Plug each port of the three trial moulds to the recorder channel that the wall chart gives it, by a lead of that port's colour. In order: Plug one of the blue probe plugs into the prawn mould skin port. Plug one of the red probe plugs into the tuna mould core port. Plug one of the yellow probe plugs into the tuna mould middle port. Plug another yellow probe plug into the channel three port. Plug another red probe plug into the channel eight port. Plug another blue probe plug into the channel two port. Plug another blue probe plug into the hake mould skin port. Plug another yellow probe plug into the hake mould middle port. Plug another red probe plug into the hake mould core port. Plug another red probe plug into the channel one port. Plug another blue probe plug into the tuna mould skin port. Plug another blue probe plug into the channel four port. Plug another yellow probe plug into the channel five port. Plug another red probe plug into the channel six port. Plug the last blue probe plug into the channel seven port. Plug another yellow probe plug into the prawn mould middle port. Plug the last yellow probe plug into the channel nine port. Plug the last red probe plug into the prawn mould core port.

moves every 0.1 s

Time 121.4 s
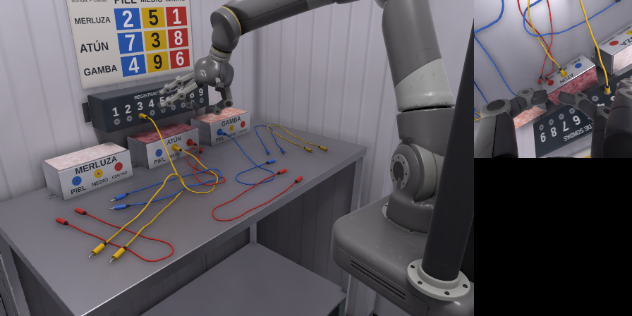C523 R475577521471592527405476480017t500479658i530622659m500519660r470625657e580494457

R523501510503516473500i500503497
R523502511501516472500
R524504512499517472500i500499500
R523506511498516473500
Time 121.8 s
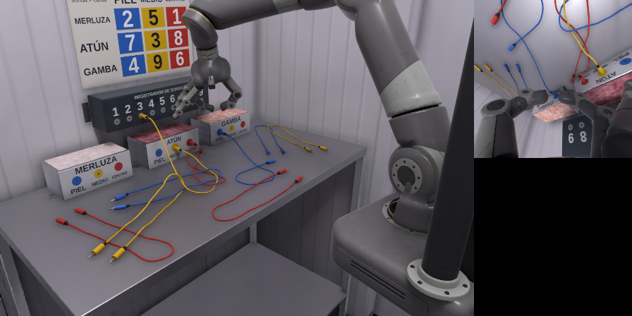C523 R487578526515594530401515503017t500479658i530625657m500519660r470625657e564500461

R521510510497515474500
R519518509496514477500i500501500
R513524505497510483500i500500501
R505525501i500500501
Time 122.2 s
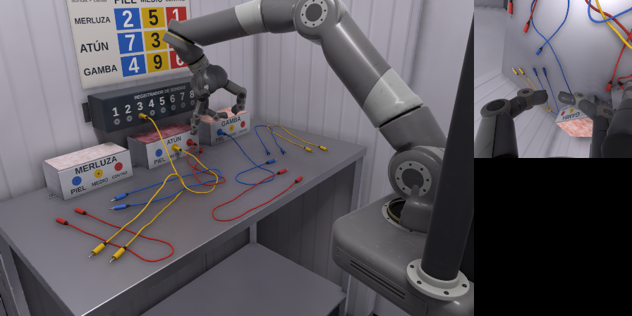C523 R495583530546586521412543519017t500479658i530626656m500519660r470625657e547513466

R500519498500501497500
R500510500
R501505502
hold
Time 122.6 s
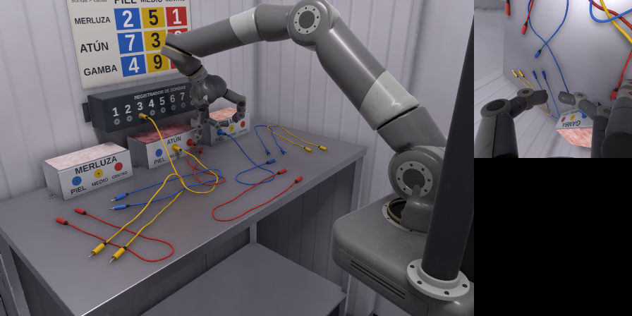C523 R496590530551584519414547521017t500479658i530623658m500519660r470625657e545515467

hold
hold
R499518500
R499535500e500510512
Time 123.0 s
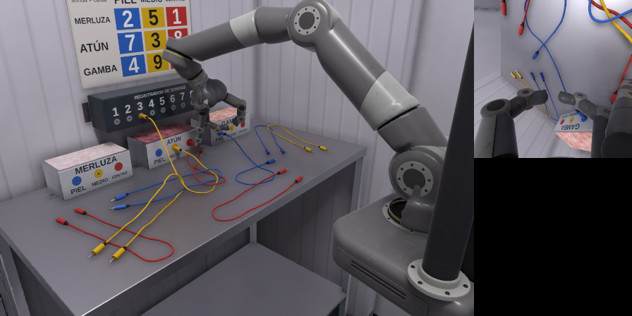C523 R496595530551584519414547521017t500479658i530623658m500519660r470625657e545516468

R499534501
R500523500
R500513498
R501509499
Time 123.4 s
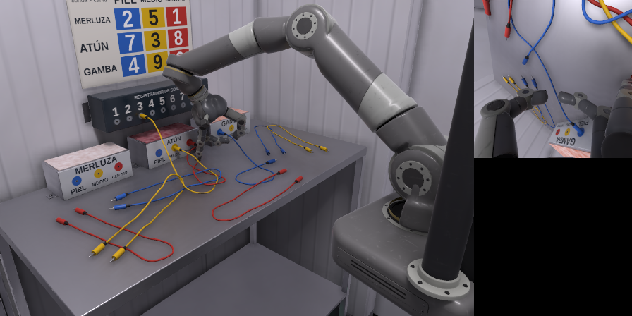C523 R496604530551584520414547521017t500479658i530623659m500519660r470625657e544519472

R506506499i500502498
R512504498
R519503497i500502498
R525502496i500501499
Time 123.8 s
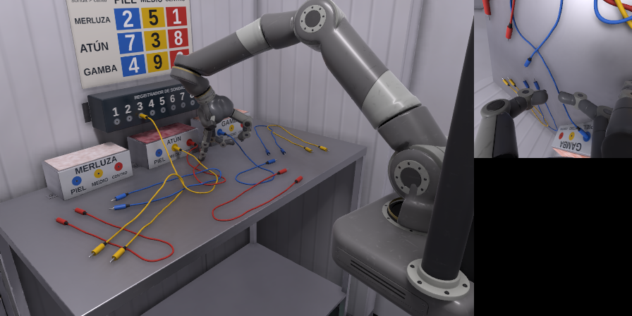C523 R501605529549585520413545521017t500479658i530627655m500519660r470625657e549516472

R531501495
R535501494i500499500
R536501494i500498501
R536501494i500498501
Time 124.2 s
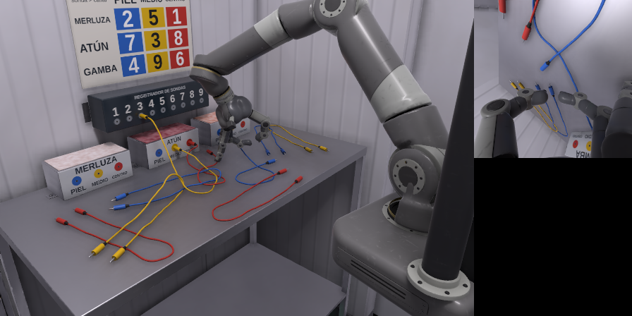C523 R515605527549585520413545521017t500479658i530627655m500519660r470625657e559508469

R536501495i500499500
R535501495i500500499e520488493
R531501495i500500499
R524499496i500501497
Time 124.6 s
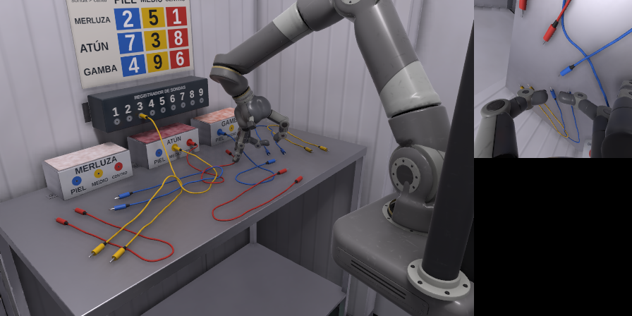C523 R529605525549585520413545521017t500479658i530626656m500519660r470625657e568501465

R512488498i500502496
R502475501500500498500i500504495
R491464502501496501500i500504496
R482462503502492504500
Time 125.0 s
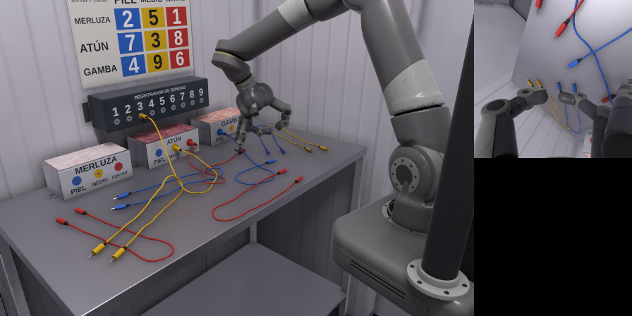C523 R528593526547586523412544517017t500479658i530624658m500519660r470625657e571497460

R474480504504486508500i500503497
R468503507506480512500i500503497
R466517508505477515500
R466522507504477516500i500503498
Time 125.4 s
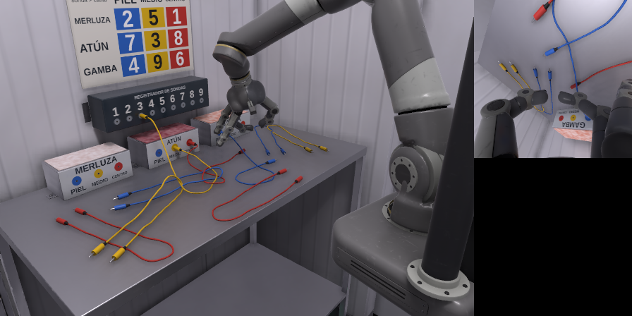C523 R513595529521590538404526492017t500479658i530624658m500519660r470625657e575494455

R466523508503477517500e516498503
R466523508501476517500i500501499
R469522508500478516500
R472520507499481515500
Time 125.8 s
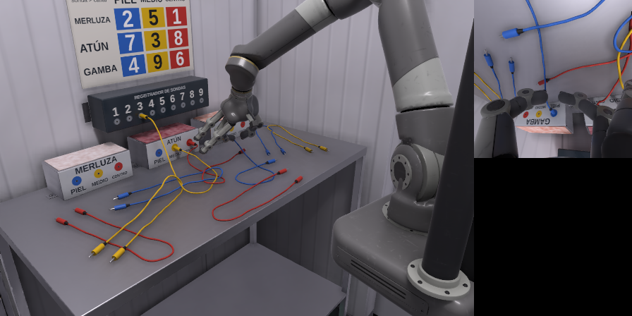C523 R498604532488591540408505461017t500479658i530625656m500519660r470625657e580494458

R477514505499484512500
R485510503499488509500
R492506502499493506500
R496504502
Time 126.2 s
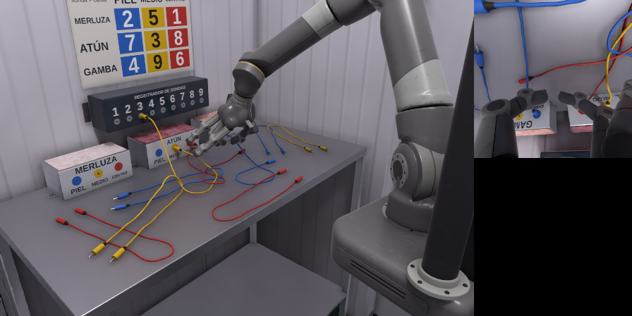C523 R492608533473589536415495448017t500479658i530625657m500519660r470625657e585497465

hold
hold
hold
R501488499500502500500
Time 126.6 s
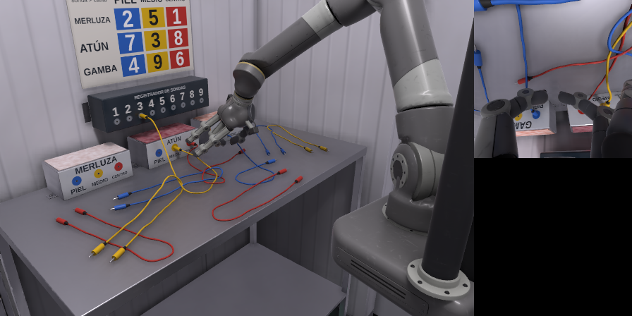C523 R492608533473589536415495448017t500479658i530625657m500519660r470625657e585497465

R503477497501506498500
R506475492501514495500
R509481488500522492500
R510485487500526490500
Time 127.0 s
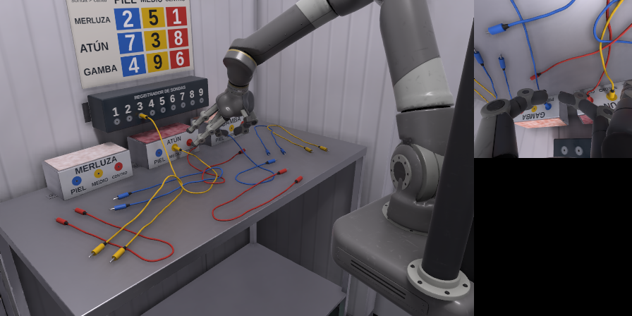C523 R495599530486590541406501466017t500479658i530625657m500519660r470625657e581493457

R511487488500527490500
R512489488498527490500
R512490488497527490500e479509508
R512491488497527490500e479511511
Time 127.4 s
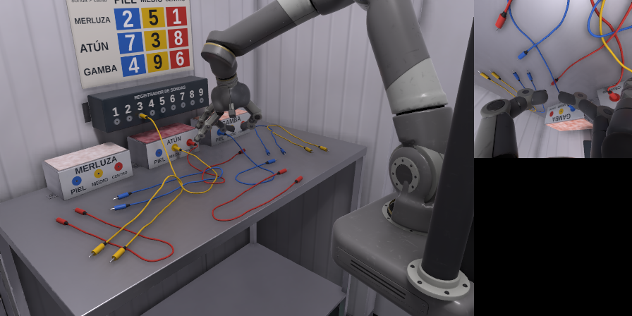C523 R501593524518591538402515510017t500479658i530625657m500519660r470625657e572495456

R512491489496527491500
R512491489494527491500
R512491489494526491500
R512491489493526492500
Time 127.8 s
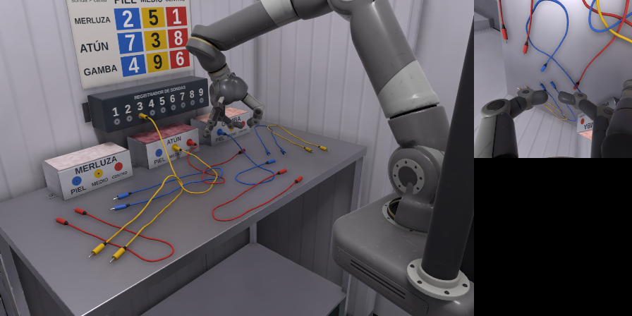C523 R507589519540589519415529545017t500479658i530625657m500519660r470625657e563499460

R513491489493527493500
R513493490492527494500
R513495490491527494500
R513501491491525495500
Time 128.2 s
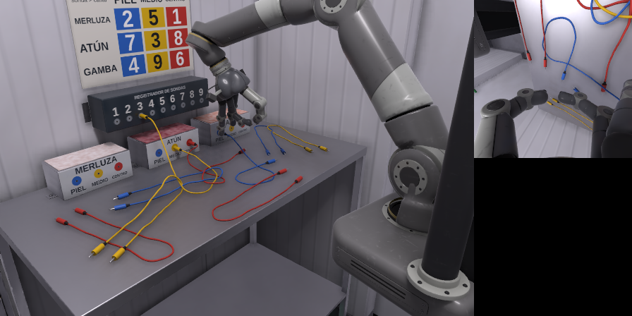C523 R512586514549587494438540567017t500479658i530625657m500519660r470625657e558505464

R511508492493521496500
R506515495496512498500
R500519498498504499500
R500514500499501500500e501506508
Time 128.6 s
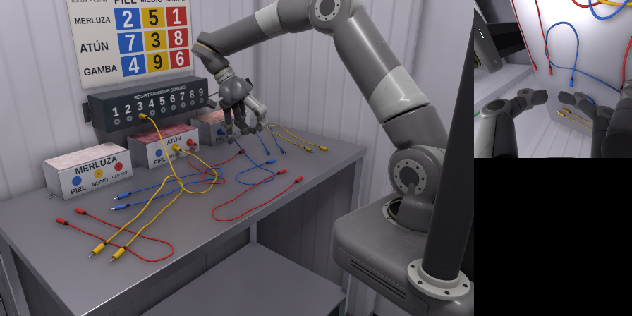C523 R515591512550584478454547575017t500479658i530625657m500519660r470625657e557509469

R502507500
hold
hold
hold
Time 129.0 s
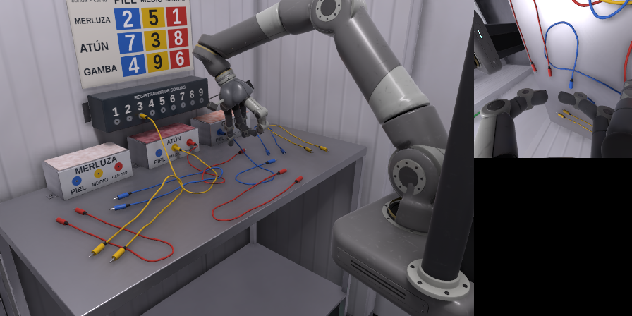C523 R516593512549584478454547575017t500479658i530625657m500519660r470625657e558509470

hold
R500512500
R500524500
R500526501
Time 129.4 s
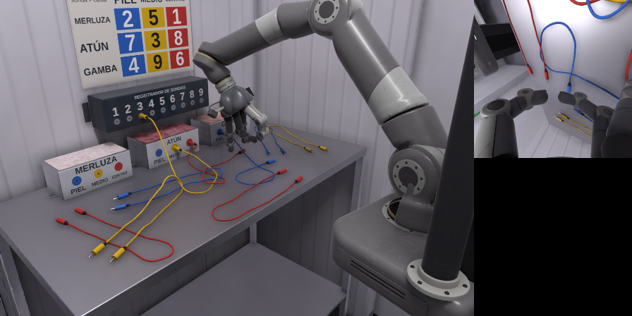C523 R516600512550584478454547575017t500479658i530625657m500519660r470625657e557510471

R500521500
R501514499
R500509499
R499506496
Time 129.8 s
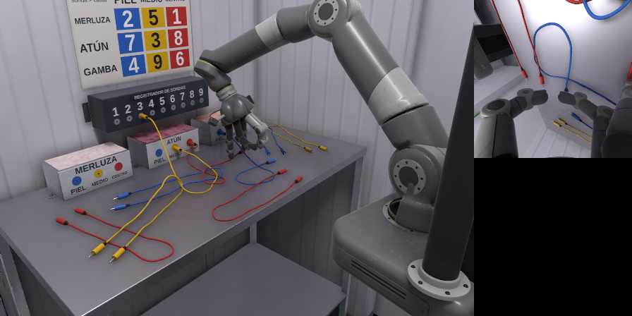C523 R516604512549585479454546576017t500479658i530625657m500519660r470625657e557512473

R498504490
R496503484
R494503478i500498502
R493502474i500496503
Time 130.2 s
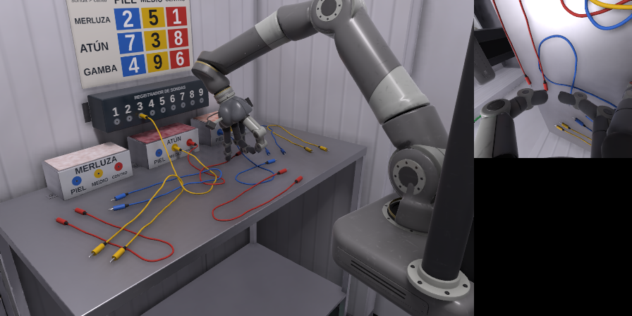C523 R514605505548585479454544577017t500479658i530629653m500519660r470625657e558509470

R493502471i500495505
R494502474i500493506
R496500480i500493506
R498489490i500492507e500499499
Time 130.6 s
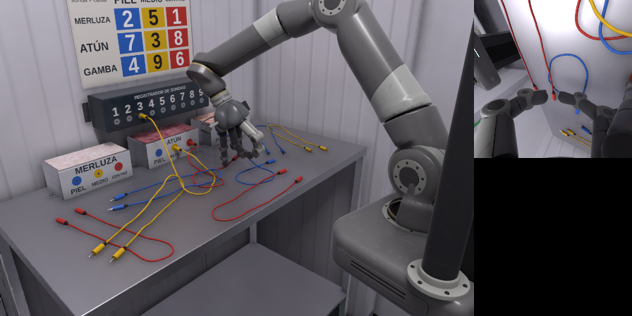C523 R511604495548585479454545576017t500479658i530625657m500519660r470625657e558506466

R499478502499498498500
R494480520506496501500i500499501
R488490534514493504500i500503498
R483504542520490506500
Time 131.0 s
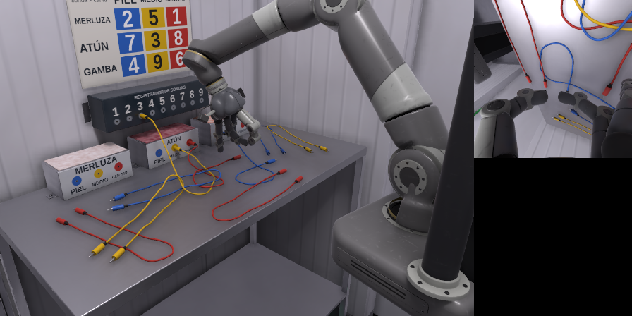C523 R508598504547588491448536578017t500479658i530623659m500519660r470625657e558505464

R482516543522489507500i500502498
R482520540521490507500
R483519536519490508500e502500502
R485514528515491507500
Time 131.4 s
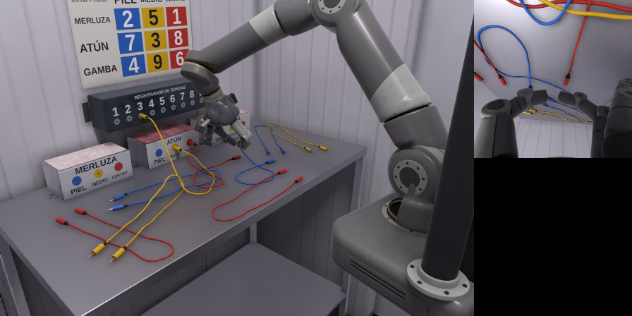C523 R499606523535590526433504574017t500479658i530620661m500519660r470625657e557505464

R489509520511494506500i500503497
R495505511507497504500i500503497
R500503505i500503497
R502502502i500503497
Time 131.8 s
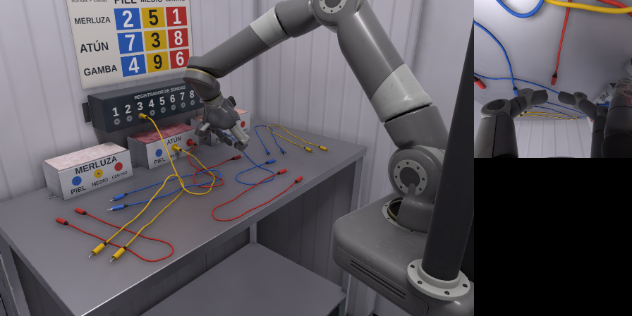C523 R497608528530589535431495572017t500479658i530619662m500519660r470625657e557505465

Ri500503497
Ri500503497
Ri500503497
R500502500
R500512505502505501500i500505496
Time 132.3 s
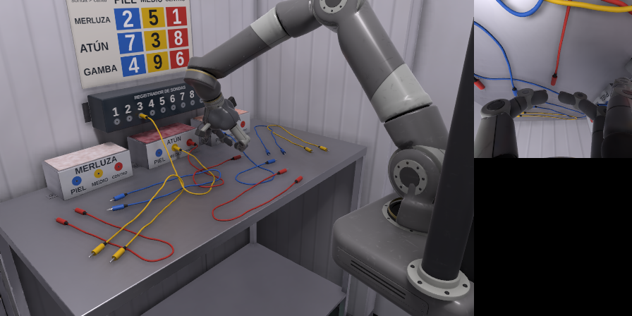C523 R497609528529589535430495572017t500479658i530616665m500519660r470625657e557505465

R500522509503511502500
R500525507502508502500
R500520502i500505496
R500512499i500504496
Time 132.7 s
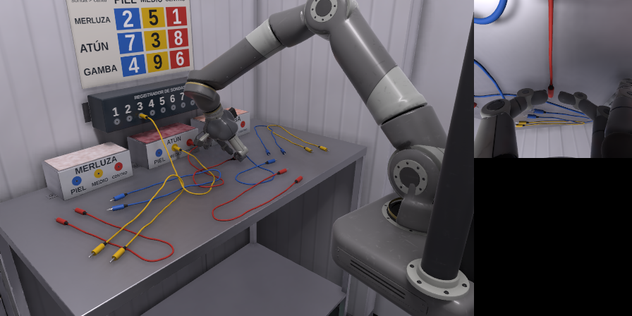C523 R497618531531589534438491578017t500479658i530621660m500519660r470625657e554510468

R500508499500500500500
Ri500504496
R500502500i500503498
Ri500503497
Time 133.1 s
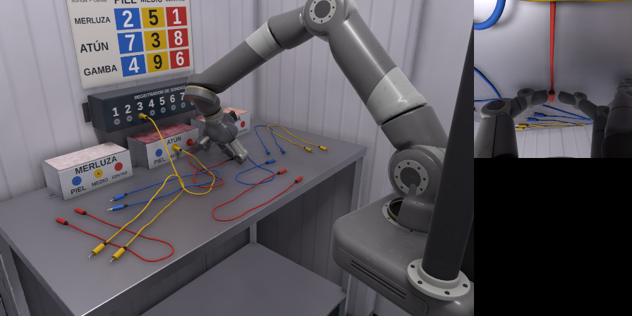C523 R497620530531589534439491578017t500480657i530622660m500519660r470625657e553510469

Ri500504496
Rt500503501i500502498m500496500
Rt500504501m500495500
hold
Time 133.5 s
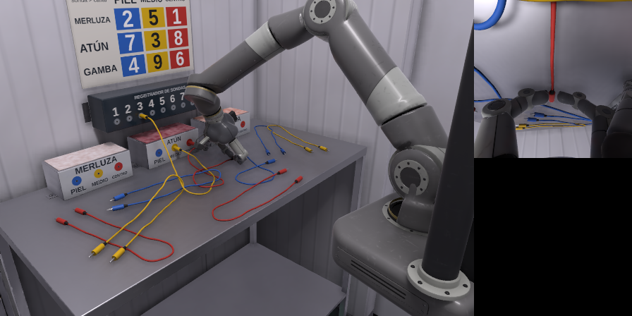C523 R497620530531589534439491578012t500482657i530625657m500516660r470625657e553511469

Rt500503500m500495500
Rt500503500m500495500
Rm500495500
Rt500501500i500499501m500496498r500499501
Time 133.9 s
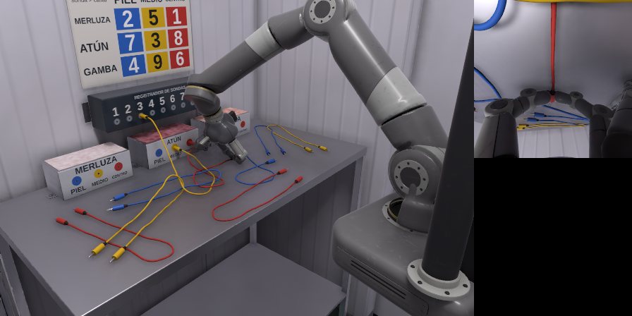C523 R497620530531589534439491578005t500484657i530625657m500513661r470625657e553511469

Rt500501499i500496503m500496497r500497503
Rt500503499i500495505m500495497r500496503
Ri500495504r500495504
Ri500496504m500494497r500495504
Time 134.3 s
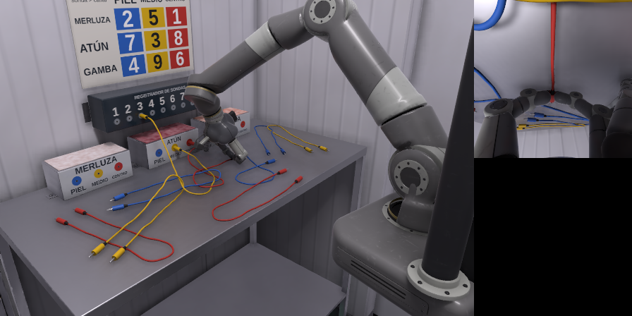C523 R497620530531589534439491578005t500484657i530621660m500512660r470620660e553511469

R500501501
R500500501t500504498i500495504m500493496r500497503
Ri500498501m500492496r500496503
R501498500t500505498i500499501m500491496r500496503
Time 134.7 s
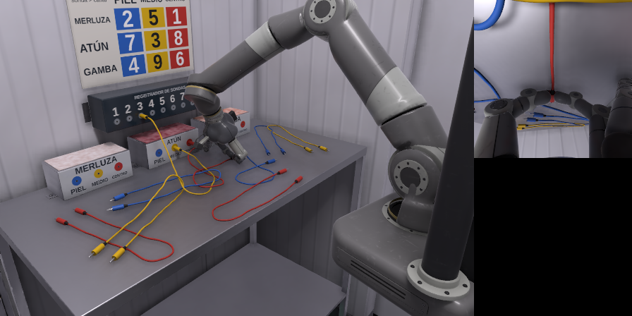C523 R497620531530589534438491578005t500484658i530619662m500512660r470617663e553510469

R501495499t500506497i500496503m500491495r500496503
R500491499i500494504m500490495r500496503
R499486499t500507496i500496503m500489494r500494504
R499483499i500492505m500488494r500492505
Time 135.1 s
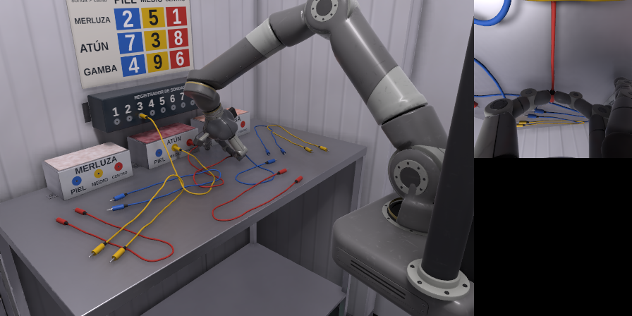C523 R497616530531589534438491578005t500484658i530614665m500512660r470611667e554509467

R499481499t500508496i500492505r500492505
R498482499i500492505m500488493r500492505
R499489499i500492505r500492504
R500496500i500492505r500494503
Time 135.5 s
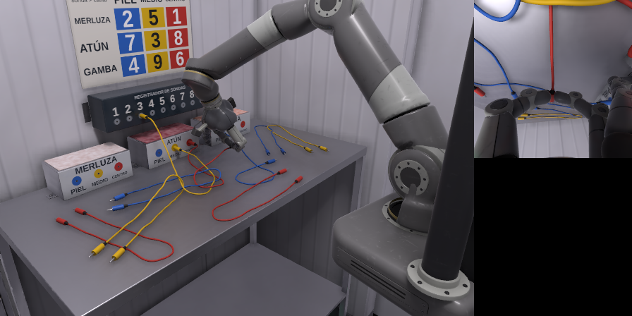C523 R496609530531589534438491578004t500484658i530605671m500512660r470602673e555507465

Ri500492504r500495502
Rr500496502
R501502500
R502510501i500497501r500497501
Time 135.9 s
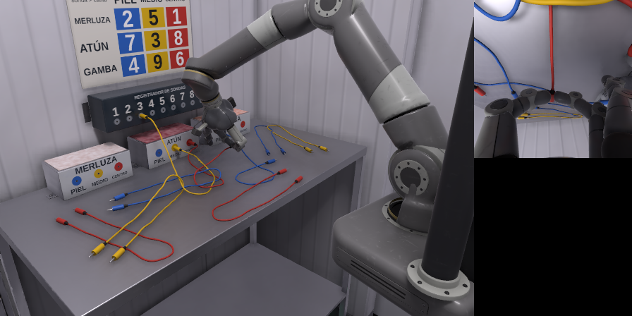C523 R496609530531589534438491578004t500484658i530597675m500512661r470596676e555507465

R503519502e500507509
R502521502
R501518501
R499511500
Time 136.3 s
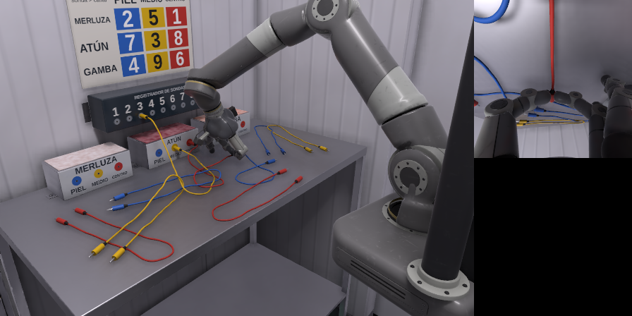C523 R497617531530589535439490578004t500484658i530597675m500512661r470594676e554509468

R500510499t500509494m500486491
R500509500t500511494m500483490
Rt500512493m500481488
Rt500514491m500479486
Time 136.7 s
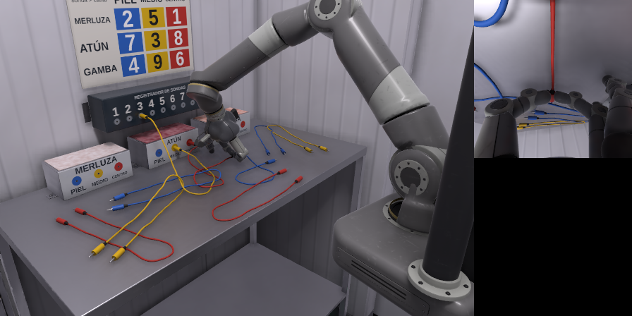C523 R497618530528589536439487578004t500484658i530599674m500512661r470594676e555509468

Rt500515490m500477484
R499501501500500500500m500476483r500501500
Rt500516490m500475483
hold
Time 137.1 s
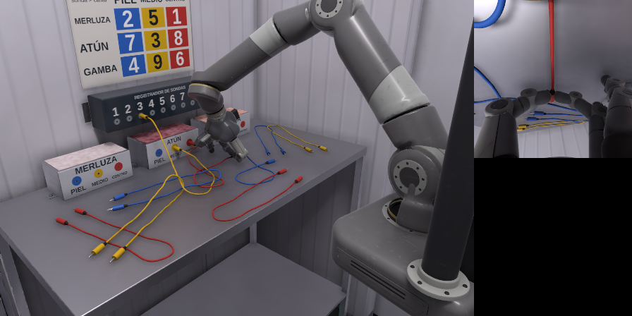C523 R497618531526589538440485578004t500484658i530596675m500512661r470595676e556508467

hold
hold
R500500500500500500500
hold
